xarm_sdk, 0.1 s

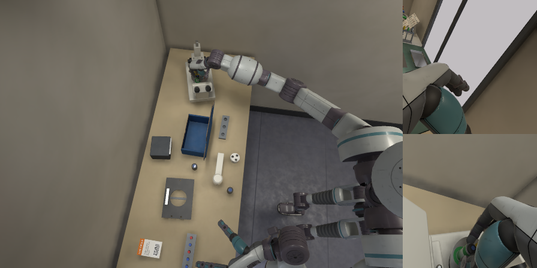R 775 -791 114, 0 0 -100, 85 -53 0, 15, tips 23 33 153, 24 80 155, 9 56 87. L 690 180 578, 78 -42 -47, -47 -88 1, 119, tips 21 14 152, 30 -130 154, 6 -130 154. Base. Camera 709 176 1518, 2 -38 -92, -100 -2 -2
right.set_servo_cartesian([775.2, -791.2, 113.7, 180.0, -0.2, 57.9])
right.set_gripper_position(106)
right.move_thumb(22.5, 32.7, 153.3)
right.move_index(23.8, 79.7, 154.9)
right.move_middle(9.0, 56.0, 86.8)
left.set_servo_cartesian([689.7, 180.1, 578.1, 178.2, -62.3, -26.5])
left.set_gripper_position(850)
left.move_thumb(21.4, 13.6, 151.9)
left.move_index(29.9, -129.7, 153.6)
left.move_middle(5.8, -130.2, 154.5)
base.move(0.0, 0.0, 0.0)

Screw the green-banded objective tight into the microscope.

right.set_servo_cartesian([775.3, -791.6, 113.6, 180.0, -0.2, 57.9])
right.set_gripper_position(67)
right.move_thumb(6.5, 37.7, 153.3)
right.move_index(37.8, 74.7, 154.9)
right.move_middle(9.0, 56.0, 86.0)
left.set_servo_cartesian([689.6, 179.9, 578.2, 178.2, -62.2, -26.5])
